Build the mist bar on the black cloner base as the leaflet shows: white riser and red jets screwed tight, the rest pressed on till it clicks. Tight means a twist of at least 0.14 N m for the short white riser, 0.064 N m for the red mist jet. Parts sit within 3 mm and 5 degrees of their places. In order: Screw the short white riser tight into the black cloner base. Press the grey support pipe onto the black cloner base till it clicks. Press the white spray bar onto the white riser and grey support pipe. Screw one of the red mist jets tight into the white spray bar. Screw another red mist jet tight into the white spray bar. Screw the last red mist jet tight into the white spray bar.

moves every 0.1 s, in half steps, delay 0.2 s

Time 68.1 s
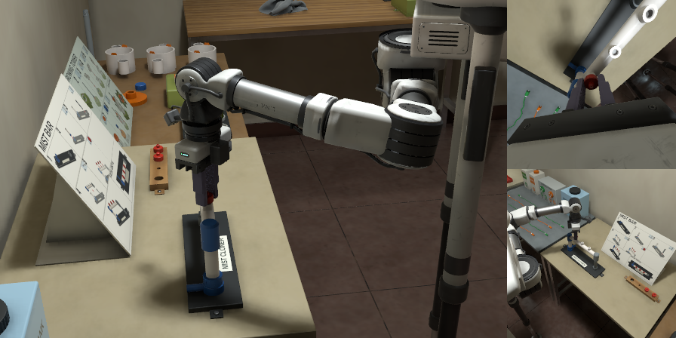C527 R473661531500600500568500574024e556617499

R500502502500612502500
R500502502500612502500
R498502502500614500500
R498502502500614500500e496494502
R500502502500612500500e502482502
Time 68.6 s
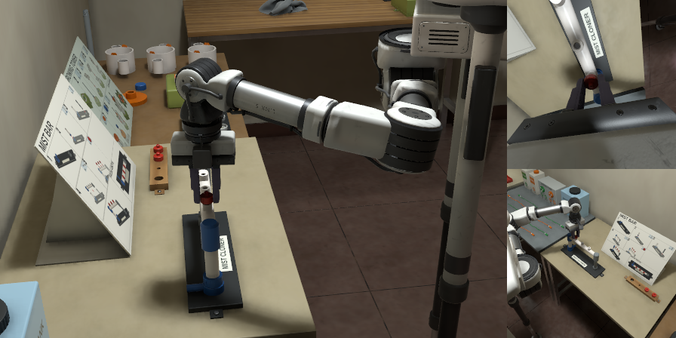C527 R473661531500600500598500480024e556618499

R500502502500612500500
R498502502500614500500
R498502502500614500500
R500502502502612500500
R500502502502604500500
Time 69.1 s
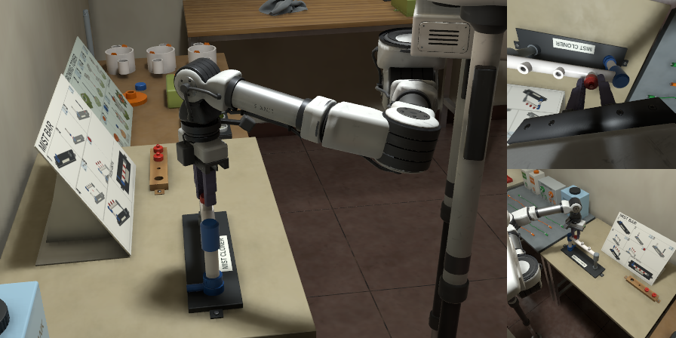C527 R473661532500600500541500409024e556618499

R500502502500568500500
hold
hold
hold
R500502500500500500510
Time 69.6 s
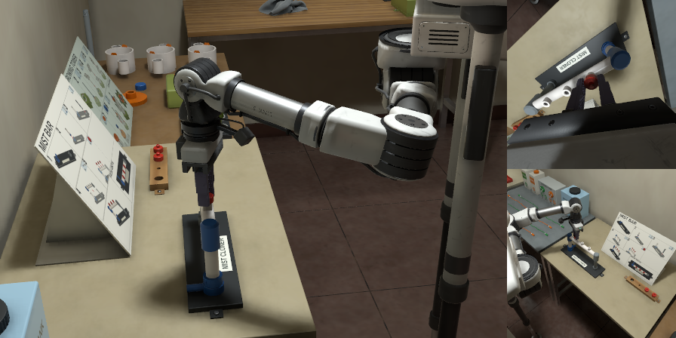C527 R473661532500600500482500402024e555621499

R500502500500500500508
hold
hold
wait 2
R500500500500474500500
R500500500500430500500
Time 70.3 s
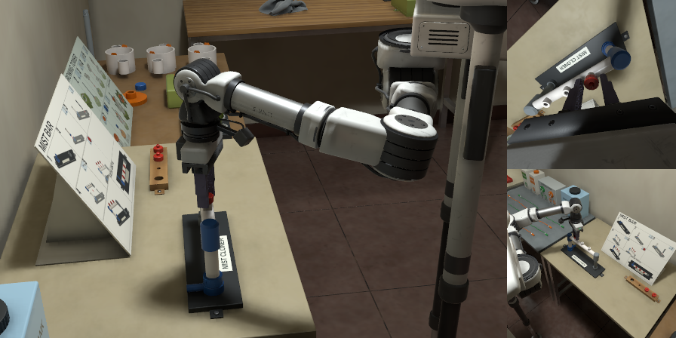C527 R473661532500600500482500402032e555621499

R500498500500400500500
R500498500500390500500
R500500500500388500500
R500500500500388500500
R500500500500388500500
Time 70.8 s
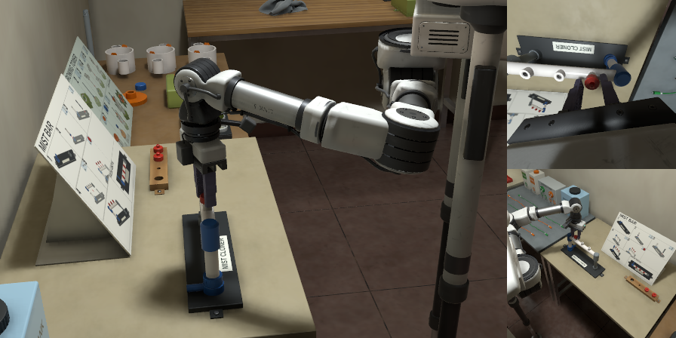C527 R473661532500600500561500421032e556617499

R500500500500388500500
R500500500500390500500
R500498500500390500500
R502498500502388500500
R500500500500388500500
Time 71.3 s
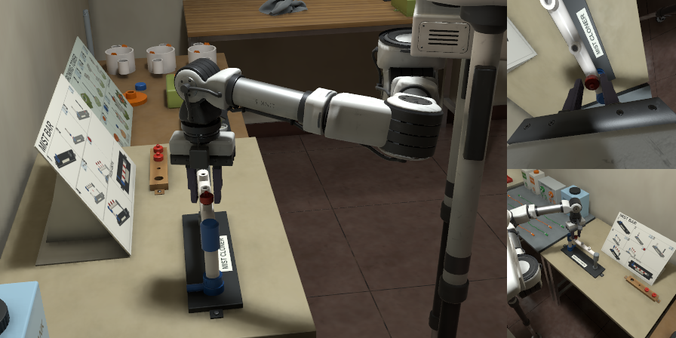C527 R473661532500600500600500501032e557613500

R500500500500388500500
R500500500500388500500
R502500498500388500500
R500498500500388500500
R500500500500388500500
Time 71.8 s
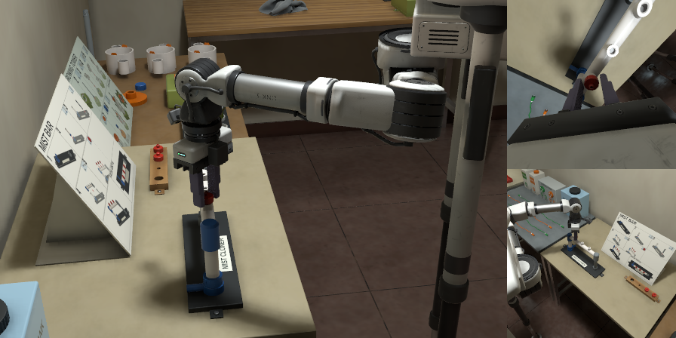C527 R473661532500600500550500586032e558606501

R500500500500388500500
R500498500500388500500e502488504
R502498498500390500500e500502500
R500500500500390500500e500502500
R500500500500388498500e498506498
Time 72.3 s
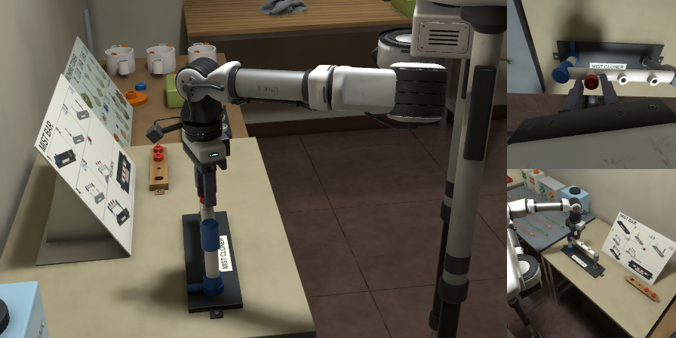C527 R473660532500600500452500587032e559599503

R500500500500388498500
R500500500500388500500e502492502
R500500500500388500500e502504498
R500500500500388500500
R500500500500388500500
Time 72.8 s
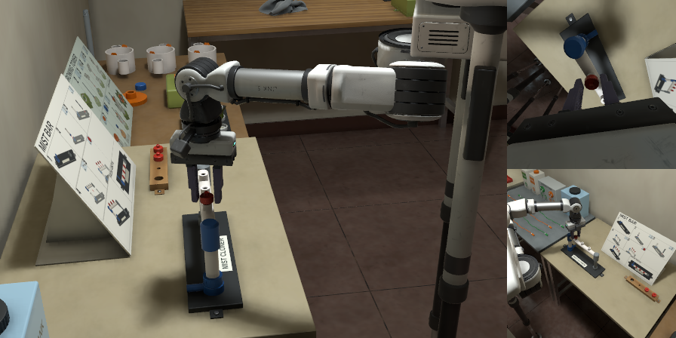C527 R473660532500600500400500493032e559600503

R502498500500388500500
R502498500500414498500e500476510
R500500500500458498500
R500502500500488500500
R500500500
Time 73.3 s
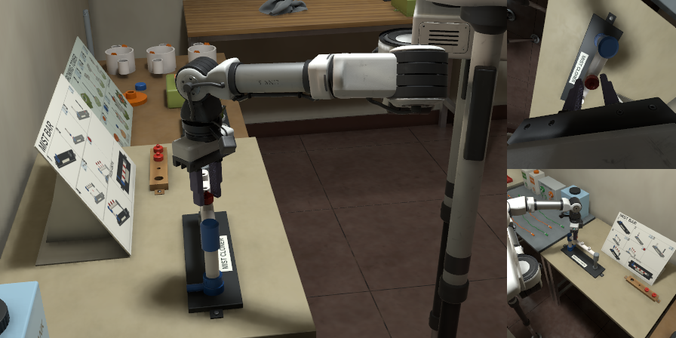C527 R473660532501600500435500424032e559593505

R500500500500502500489
hold
R500500500500500500500
hold
hold
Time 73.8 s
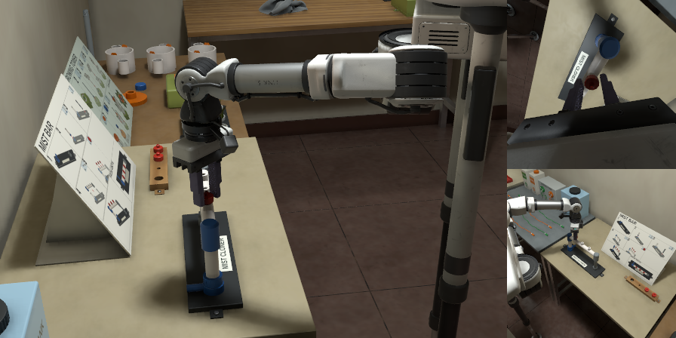C527 R473660532500600500436500423032e559594505

R500500500
R500500500500526500500
R500500500500570500500
R500500500500600500500
R500500500500612500500
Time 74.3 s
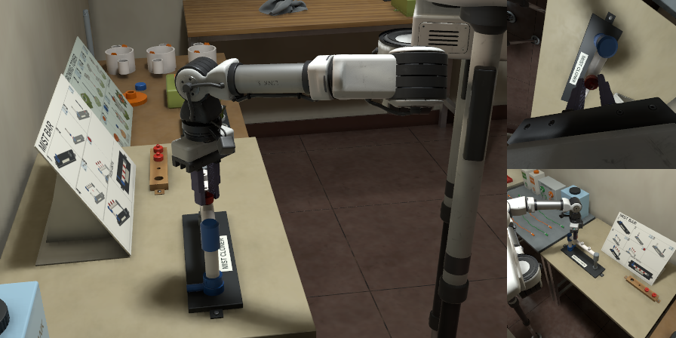C527 R473660532500600500426500433024e559594505

R500500500500614502500
R500500502502614502500e497538488
R500500502500612500500
R500500502500612500500
R502500502500614500500
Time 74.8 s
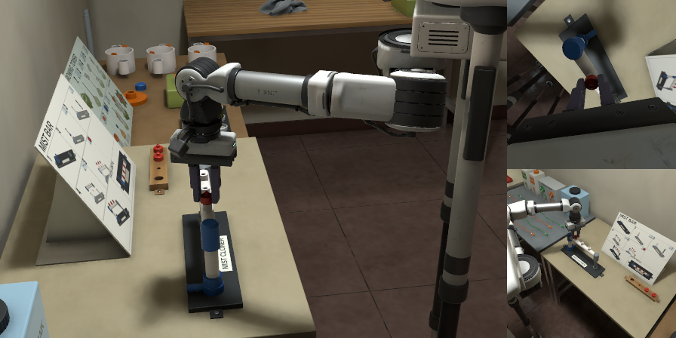C527 R473660532500600500407500538023e558604502

R502500502500614500500
R502500502500614500500
R502500502502612500500
R502500502502612500500
R502500500500614500500
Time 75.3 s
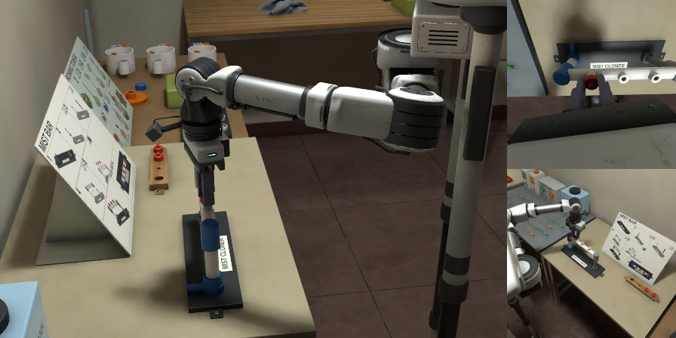C527 R473660532499600499476500597023e558610500

R502500500500614500500e496528496
R502500500500614500500
R502500500500612500500
R502500500500612500500
R502500500500614500500e500488502
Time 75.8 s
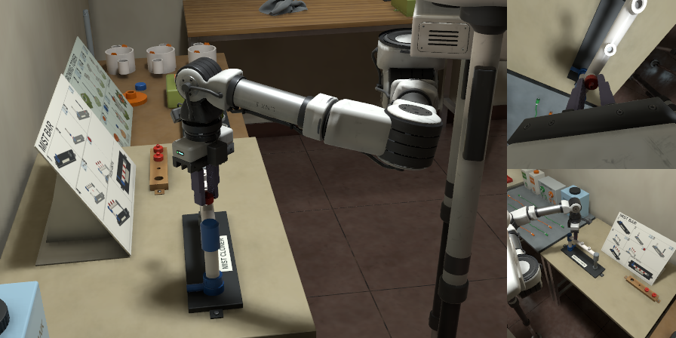C527 R473661532499600500572501569023e557616499

R502500500500614500500
R500500498500612500500
R500500498500612500500
R500500500500614500500e500486502
R500500500500614500500e504478502
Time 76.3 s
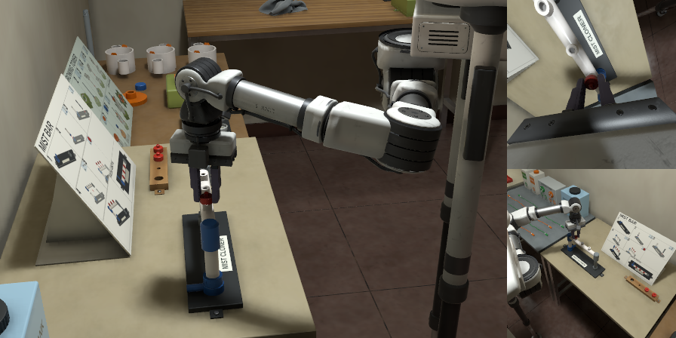C527 R473661532500600501593500463024e556619499

R500500498500612502500
R500500498500612502500
R500500500500614502500
R498500500500614500500
R498500500500588500500
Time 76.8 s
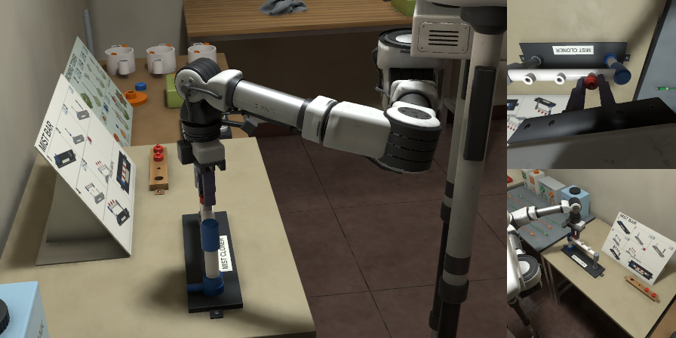C527 R474661532500600500525500403024e556618499

R500500500500544502500
hold
hold
R498500500500500500508
hold
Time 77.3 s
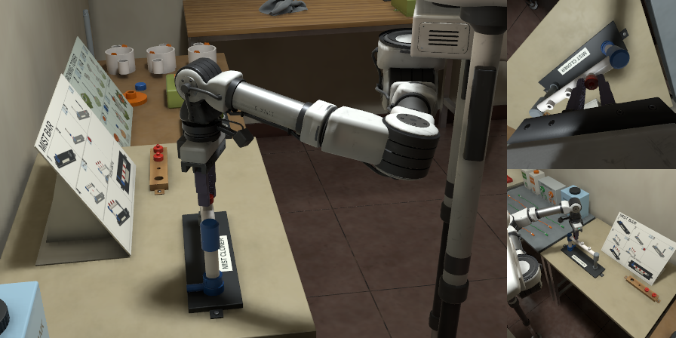C527 R474661532500600500475500403024e556620499

hold
R500500500
R502500500500492500500
R502500500500452500500
R500500500500412500500
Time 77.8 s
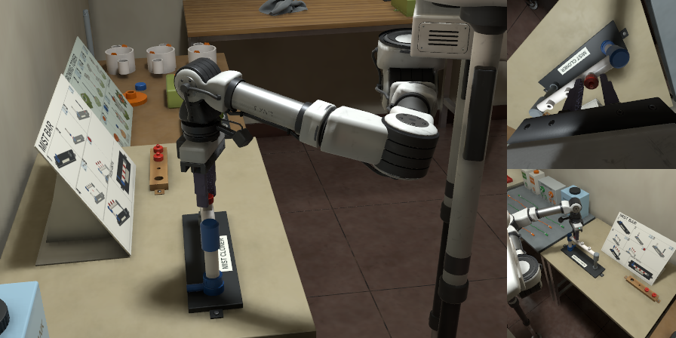C527 R473661532500600500475500403032e555620499

R500500500500392500500
R500500500500388500500
R500500500500386500500
R500500500500386500500
R500500500502386500500
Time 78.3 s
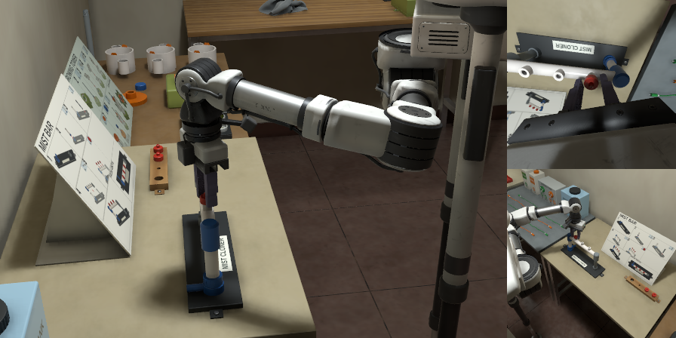C527 R473661532500600500556500417032e556617499

R500500500502388500500
R500500500500388498500
R500500500500386498500
R500500500500386500500
R500500500500386500500
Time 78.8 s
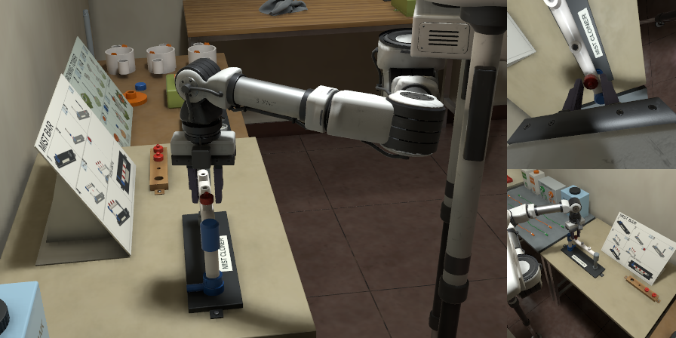C527 R473661532500600500600500507032e557611500

R500500500500388500500
R500500500500388500500
R500498500500386500500
R500500500500386500500
R500500500500388500500
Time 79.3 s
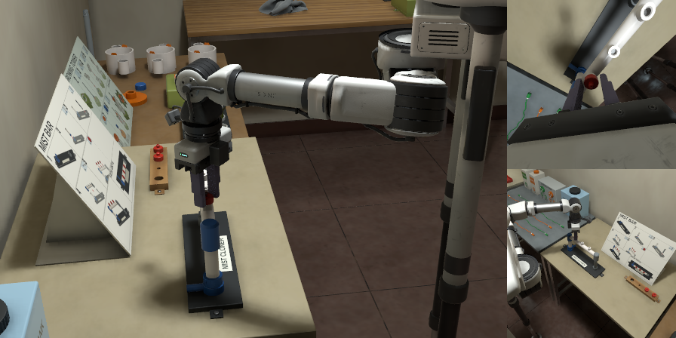C527 R473661532500600500544500590032e559604502

R500500500500388500500e500498500
R500500500500386500500
R500500500500386500500e498504500
R500500500500388498500e498508498
R500500500500388500500
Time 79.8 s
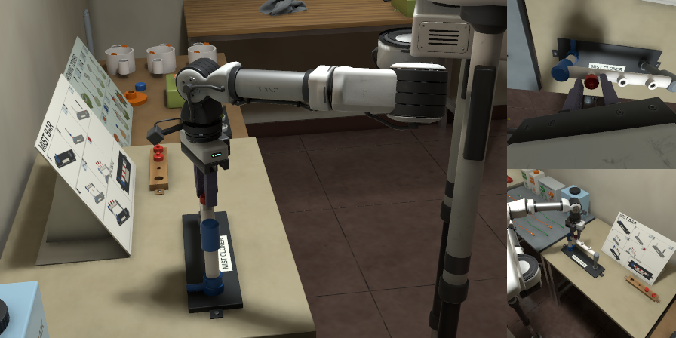C527 R473661532500600499436500577032e559599503

R500500498500386500500e500500500
R502500500500386500500e500506498
R500500500500388498500e498498500
R500500500500388498500e498500500
R500500500500386500500
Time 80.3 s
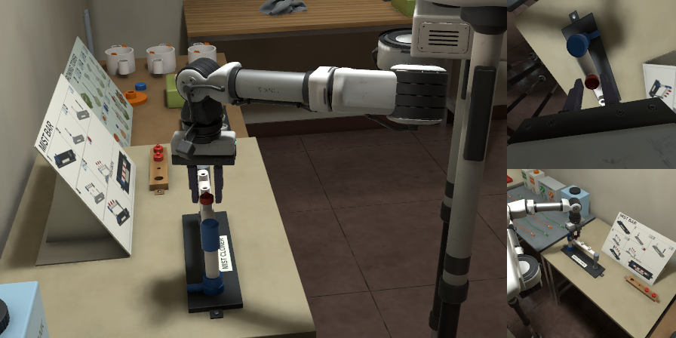C527 R473661532500600500400500494032e559600503

R500500500500394500500e502484506
R500498500500434500500
R500500500500476500500
hold
R500500500500500500489
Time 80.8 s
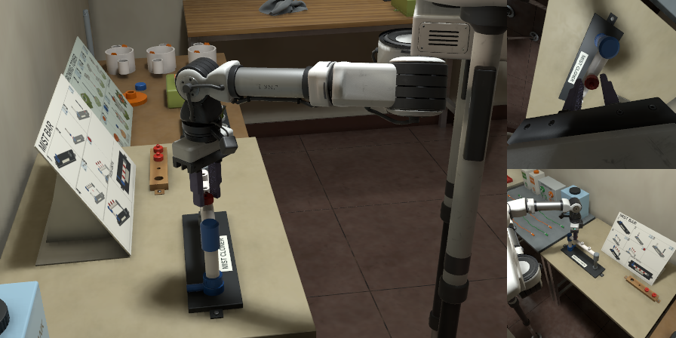C527 R473661532500600500436500423032e559597504

R500500500
hold
hold
hold
hold
R500500500500508500500
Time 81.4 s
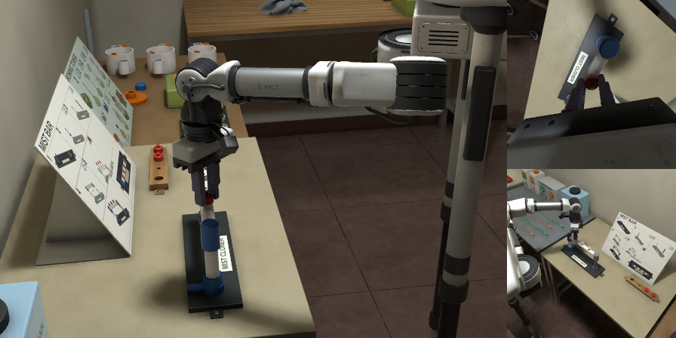C527 R473661532500600500436500423024e559597504

R500500500500546500500
R500500500500588500500
R500500500500608500500
R500500502500612500500
R500500502500614500500
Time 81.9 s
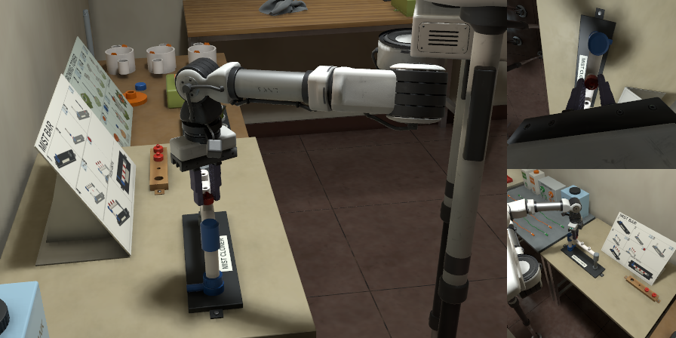C527 R473661532500600500410500457023e559600503

R500500502500614500500e498536490
R500500502500614502500
R500500502502614500500
R502500502502612500500
R502500502502612500500
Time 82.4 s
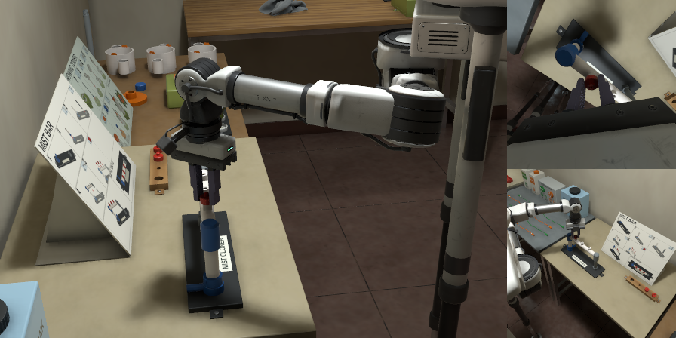C527 R473661531500600499417500556024e558608501

R502500502500614500500
R502500502500614502500
R502500502502614500500
R502500500502614500500
R502500500500612500500
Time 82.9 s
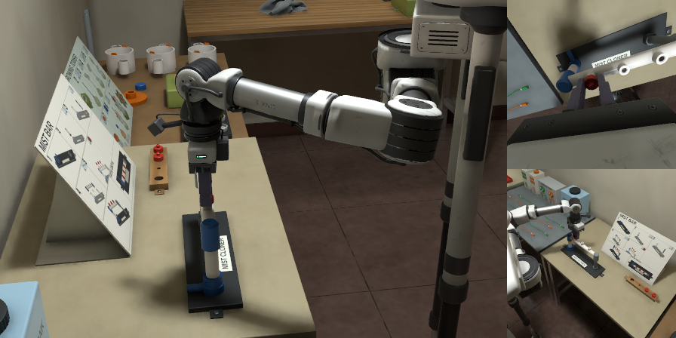C527 R473661532500600500517500598024e557615500

R502500500500612500500
R502500500500614500500e504494500
R502500500500614500500
R502500500500612500500
R500500498500612500500
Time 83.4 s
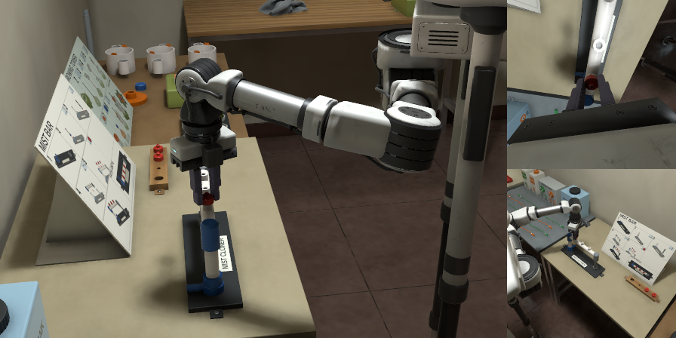C527 R473661532499600500590500544023e556617499

R500500498500614500500e502494500
R500500498500614500500e504478502
R500500498500612500500
R500500500500612502500
R500500500500614502500
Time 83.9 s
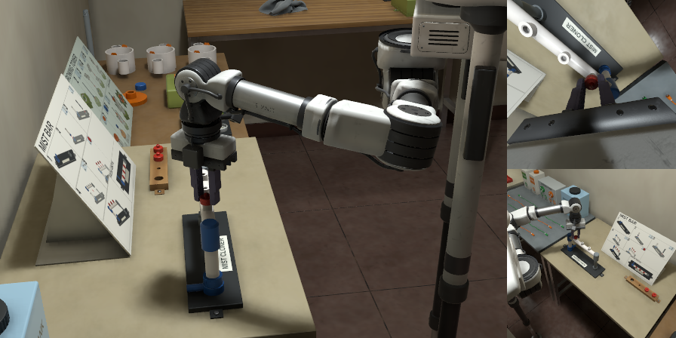C527 R473661532500600500583500445023e556617499

R500500500500614502500
R498500500500612500500
R498500500500604500500
R500500500500568502500
hold
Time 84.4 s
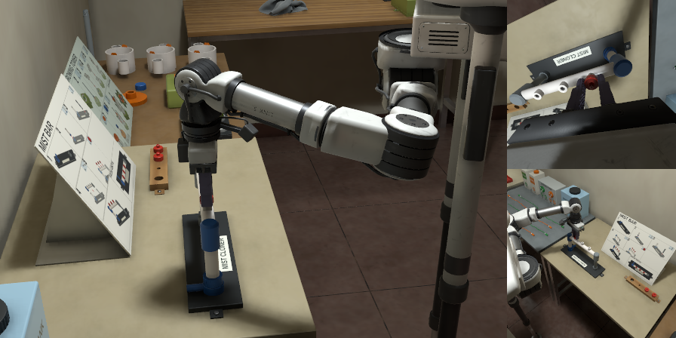C527 R474661532501600500495500400023e555620499

R498500500500504500500
hold
hold
R500500502500500502508
hold
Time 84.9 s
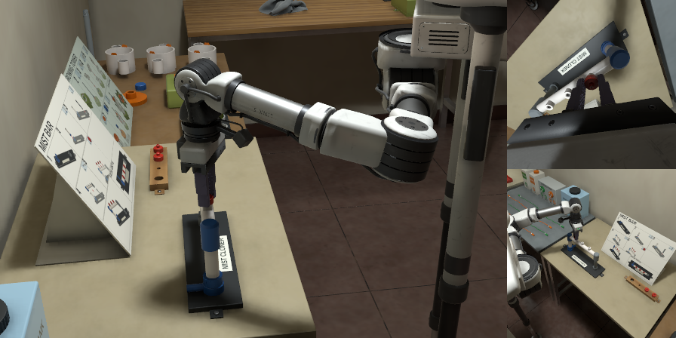C527 R474661532501600500475500403023e555622499

hold
hold
R500500500500492500500
R500500498500458498500
R500500498500420498500
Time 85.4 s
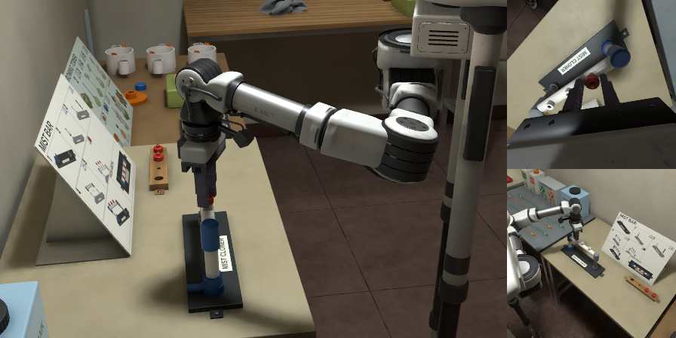C527 R473661532500600500475500403031e555622499

R500500500500400500500e508456504
R500500500500398500500e516446503
R502500500500398500500
R500500500500398500500
R500500500500398500500
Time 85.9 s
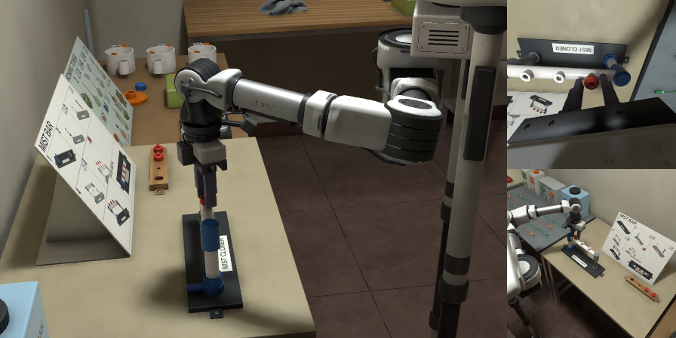C527 R473661532500600500558500418031e557613500

R500500500500398500500
R500500500502398500500
R500500500500398500500
R500500498500396500500e504490502
R500500500500404500500
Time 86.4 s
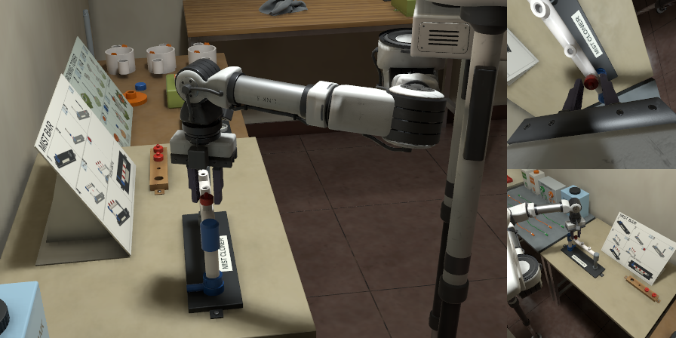C527 R473661532500600500599500489031e558608501

R500500500500440500500
R500500500500478500500
R500500500
R500500500500500500487
hold
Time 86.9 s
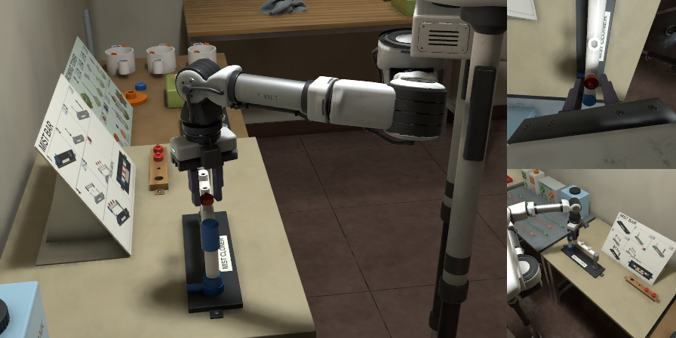C527 R473661532500600500590500543031e558606501

hold
hold
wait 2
R500500500500506500500
R500500500500538500500
R500500500500572500500
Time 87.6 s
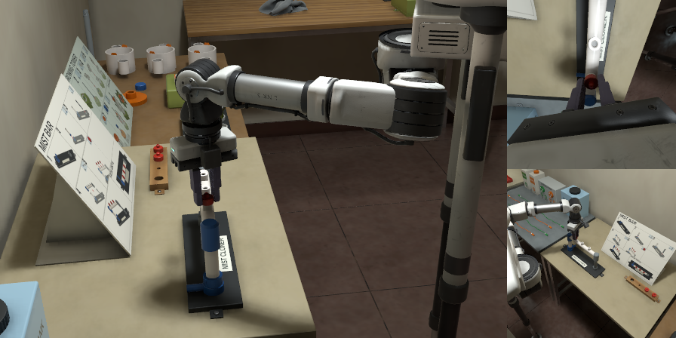C527 R473661532500600500590500543023e558606501

R500500500500590500500
R500500500500592500500
R500500500500592500500
R500500500500594500500
R500500500502594500500
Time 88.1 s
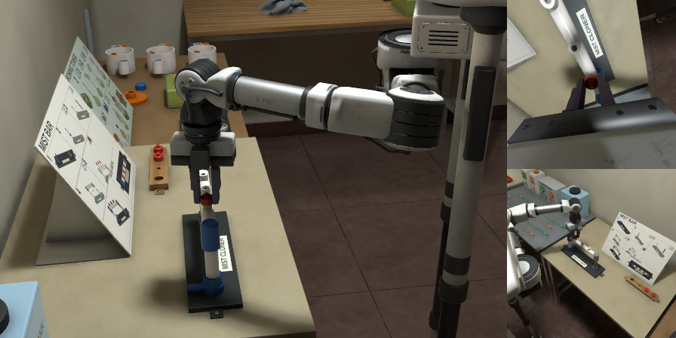C527 R473661532500600500597500476023e557611500

R500500500502590500500
R500500502500580502500
R500500502500572502500
R500500500500568500500
R500500500500562500500
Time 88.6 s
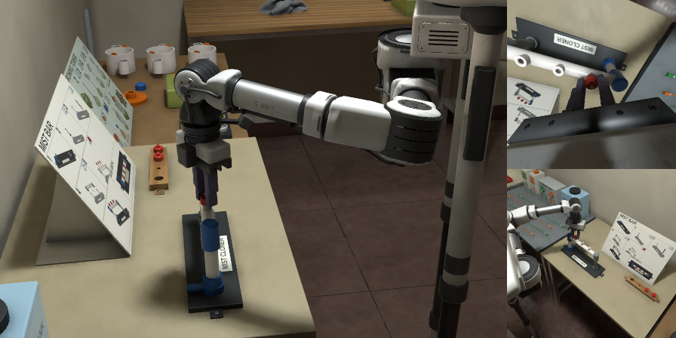C527 R473661532500600500551500414024e557616500

R500500500500540500500
hold
hold
hold
R500500500500502500510
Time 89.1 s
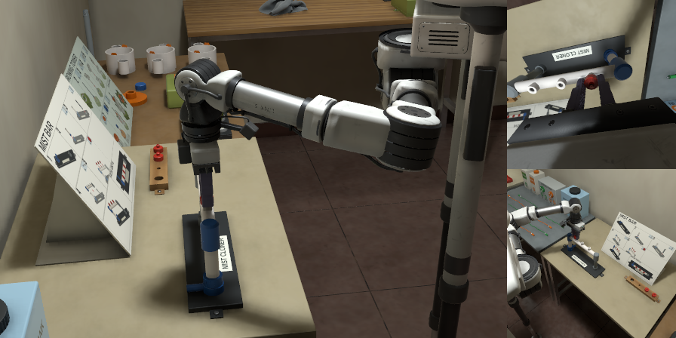C527 R473661532500600500518500402023e556617499

hold
hold
hold
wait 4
R500482500500492500506
R500464502500482500500
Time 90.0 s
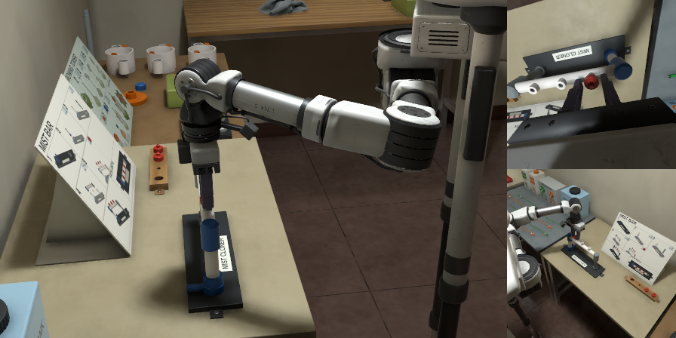C527 R473661532500600500517500401033e556617499

R495454514500470500500
R489456531500462500500
R479466559500454500500
R470480588500450500500
R465490602500446498500
